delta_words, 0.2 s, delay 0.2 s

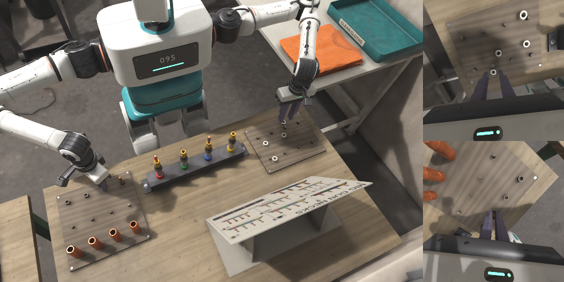R -336 956 399, 0 100 0, -78 0 62, 9. L 320 945 689, 0 100 0, -96 0 -29, 30. Base. Camera 991, 3 85 52, 100 -3 0

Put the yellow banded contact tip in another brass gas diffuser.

R up 23 tipaway 0 close 9 L right 0 B500500500
